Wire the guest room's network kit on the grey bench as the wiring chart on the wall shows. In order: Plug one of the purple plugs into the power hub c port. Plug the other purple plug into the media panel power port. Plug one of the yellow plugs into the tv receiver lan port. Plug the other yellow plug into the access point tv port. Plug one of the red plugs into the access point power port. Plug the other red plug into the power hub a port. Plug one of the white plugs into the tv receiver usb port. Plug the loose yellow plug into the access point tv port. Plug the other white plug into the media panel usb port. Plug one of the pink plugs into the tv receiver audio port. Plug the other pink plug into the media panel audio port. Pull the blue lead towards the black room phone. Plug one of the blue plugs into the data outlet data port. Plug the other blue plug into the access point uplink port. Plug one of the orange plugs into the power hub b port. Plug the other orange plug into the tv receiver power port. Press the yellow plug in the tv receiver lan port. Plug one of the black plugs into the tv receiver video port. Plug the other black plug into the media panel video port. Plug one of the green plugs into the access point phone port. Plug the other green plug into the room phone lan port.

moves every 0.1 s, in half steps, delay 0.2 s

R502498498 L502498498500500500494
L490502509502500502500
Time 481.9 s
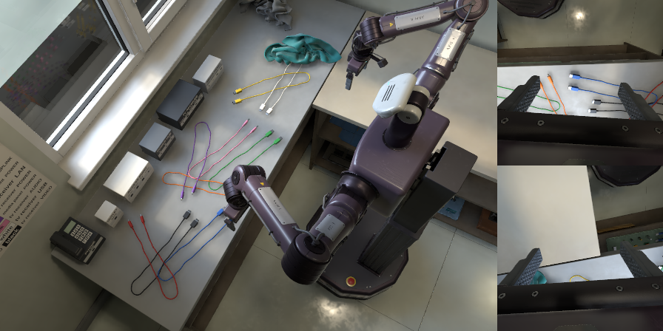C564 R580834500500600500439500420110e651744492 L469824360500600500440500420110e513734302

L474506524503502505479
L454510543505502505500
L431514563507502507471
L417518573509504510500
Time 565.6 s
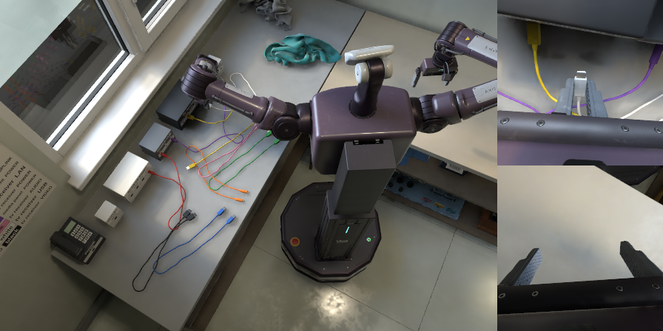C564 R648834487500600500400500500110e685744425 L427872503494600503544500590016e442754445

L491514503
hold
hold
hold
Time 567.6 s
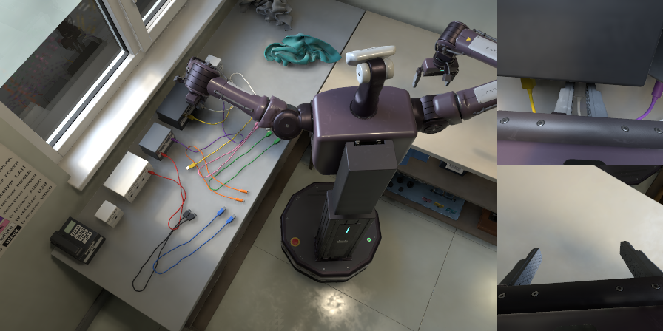C564 R649834487500600500400500500110e685744425 L416880508493600504550500586016e442760452

hold
L496504499500500500500
hold
hold
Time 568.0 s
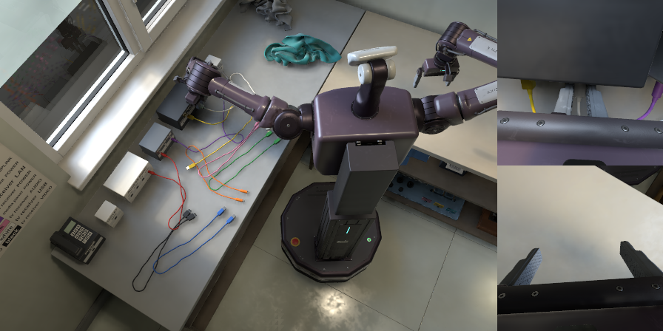C564 R649834487499600500400499500110e685744425 L416880508494600504551500586016e443761453

hold
hold
hold
hold
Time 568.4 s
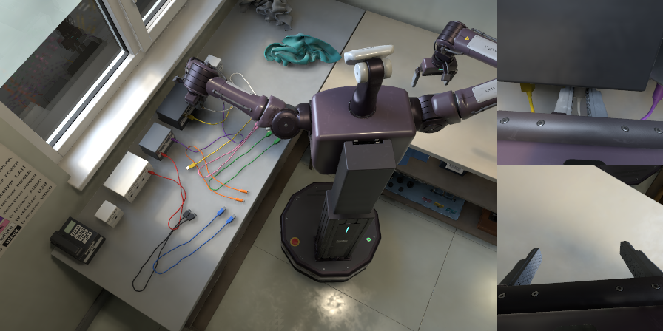C564 R648834487500600500400500500110e685744425 L416881508494600504551500586016e442760453

L496498499
hold
L496498499
hold
L496498501
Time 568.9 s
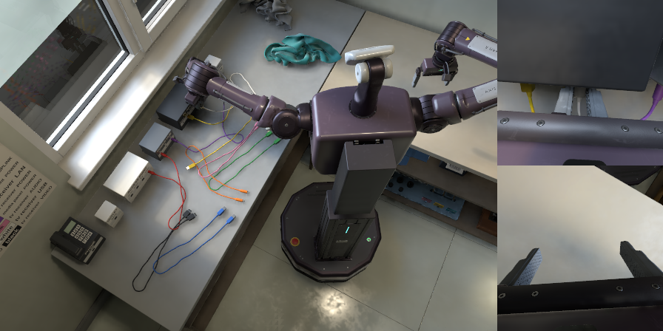C564 R648834487500600500400500500110e685744425 L416881508494600504551500586016e442760453

hold
L494498501
L494500499
hold
L496498501
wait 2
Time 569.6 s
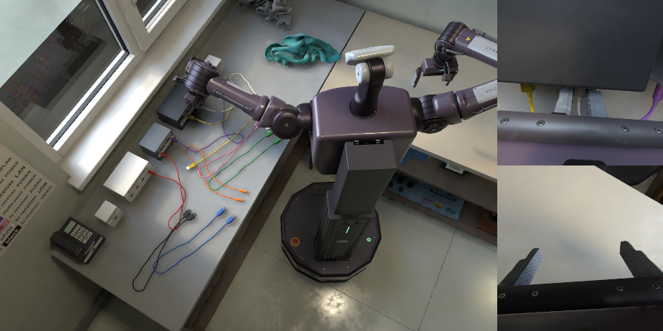C564 R648834487500600500400500500110e685744425 L416881508494600503551500586016e442761453

hold
hold
L494496501
hold
hold
L494494501
L495494503
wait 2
L497496506
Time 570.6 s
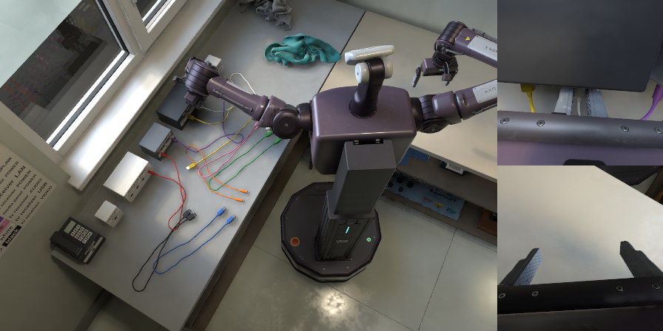C564 R648834487500600500400500500110e685744425 L416881508495600503551500586016e443761453

hold
L495498505
hold
L497500504
L497498504
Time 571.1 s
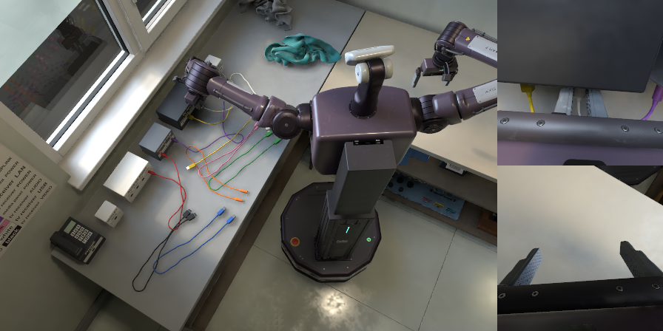C564 R648834487500600500400500500110e685744425 L415881509494600503550500586016e443761453

L495498503500500502500
hold
L493496503500502502500
L493496503500502502500
L493496503500500502500
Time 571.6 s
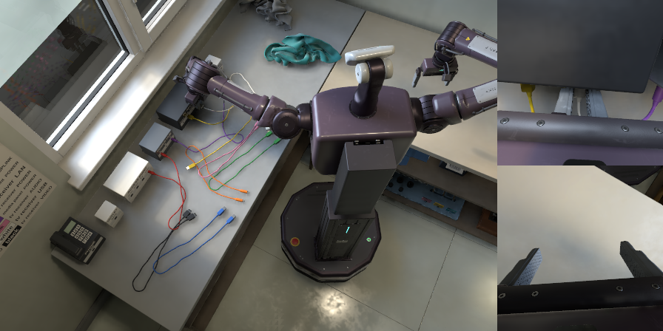C564 R648834487500600500400500500110e685744425 L415881509494600502550501586016e443761454

hold
hold
L491498505500498502500
L489498504
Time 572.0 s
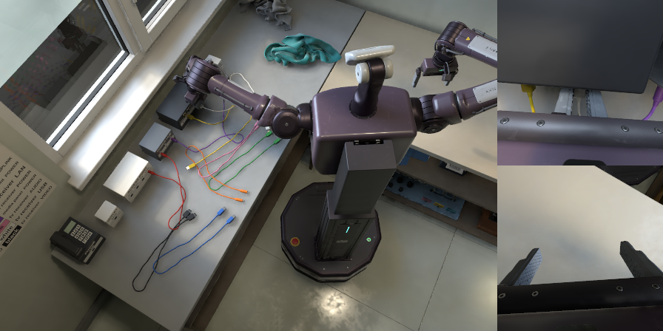C564 R648834487500600500400500500110e685744425 L415881509494600501551502586016e444761455

L489498506
L487498506502500500500
L485498508500500500500
hold
